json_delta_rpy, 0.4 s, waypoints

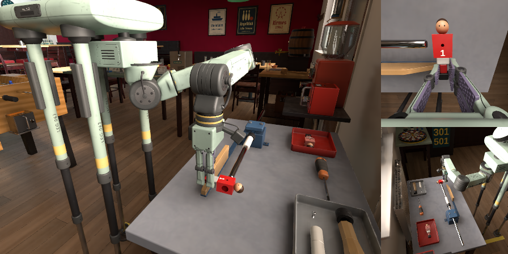R 544 -196 858, 0 0 -100, -2 -100 0, 19. Base. Camera 700 -639 1177, -39 85 -36, 91 41 -1

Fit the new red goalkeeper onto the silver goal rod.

{"arm": {"position": {"x": 3.5, "y": 154.0, "z": 0.5}, "rotation": {"roll": -0.1, "pitch": 0.5, "yaw": -0.8}, "grip": 0.00}}
